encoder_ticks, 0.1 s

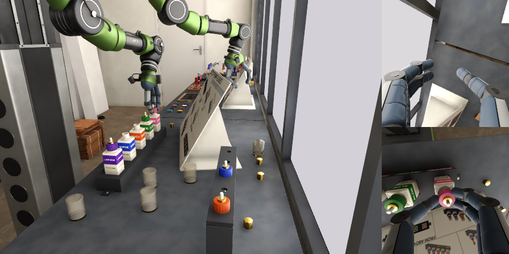R joints -75 22 60 -9 -113 -15, 214 232 129, 1 13 -99, 0 99 13, 19, tips 0 -18 144, 12 19 146, -12 19 146. L joints 37 34 49 -7 -103 -29, 554 559 180, 34 -1 -94, -93 -17 -34, 40, tips 0 29 146, 12 -28 147, -12 -28 147. Torso joints 819. Base. Camera 550 -711 377, -18 93 -32, 98 18 -2
1192,2298,2727,1944,764,1872,19,0,-18,144,12,19,146,-12,19,146,2471,2437,2609,1974,878,1715,40,0,29,146,12,-28,147,-12,-28,147,819,0,0,2048

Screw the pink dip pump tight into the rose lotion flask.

1228,2297,2729,2178,771,2297,5,0,-6,140,12,10,143,-12,9,143,2471,2437,2609,1974,878,1715,40,0,29,145,12,-29,147,-12,-28,147,819,0,0,2048
